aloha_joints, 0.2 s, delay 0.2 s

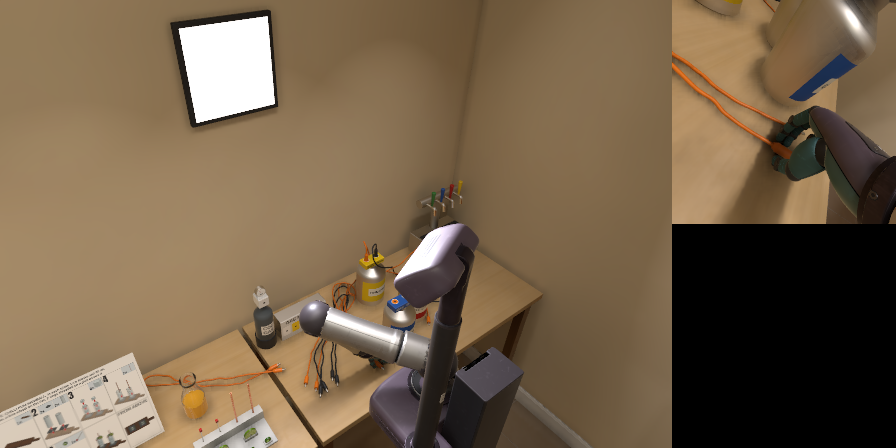R joints -38 80 -34 113 -5 5 117, 394 -93 795, -2 0 -100, 8 -100 0, 22, tips 15 29 124, 24 65 125, 6 65 125, -10 40 66, -21 39 60. Torso joints 815. Base. Camera -434 683 2266, 67 -47 -58, -57 -82 0
[-0.664, 1.399, -0.587, 1.971, -0.089, 0.092, 2.040, 0.22, 0.015, 0.029, 0.124, 0.024, 0.065, 0.125, 0.006, 0.065, 0.125, -0.010, 0.040, 0.066, -0.021, 0.039, 0.060, 0.815, 0.000, 0.000, 0.000]

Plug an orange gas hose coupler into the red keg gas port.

[-0.663, 1.401, -0.586, 1.969, -0.087, 0.093, 2.039, 0.14, 0.015, 0.034, 0.124, 0.024, 0.061, 0.125, 0.006, 0.060, 0.125, -0.010, 0.040, 0.065, -0.021, 0.039, 0.060, 0.815, 0.000, 0.000, 0.000]
